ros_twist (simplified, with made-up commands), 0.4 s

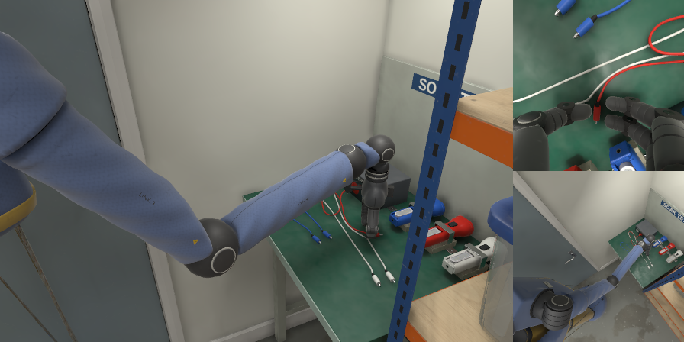R 828 -565 23, 0 -1 -100, 94 33 0, 20, tips 0 -22 158, 15 20 160, -15 21 160. Base. Camera -77 -792 748, 71 49 -50, 54 -84 -5

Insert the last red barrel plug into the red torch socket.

twist: {linear: {x: 0.004, y: -0.017, z: -0.016}, angular: {x: 0.02, y: -0.01, z: -0.02}}
gripper: {position: 0.020}
thumb: {thumb_x: 0.000, thumb_y: 0.000, thumb_z: 0.000}
index: {index_x: 0.000, index_y: 0.000, index_z: 0.000}
middle: {middle_x: 0.000, middle_y: 0.000, middle_z: 0.000}
cmd_vel: {linear: {x: 0.000, y: 0.000}, angular: {z: 0.000}}
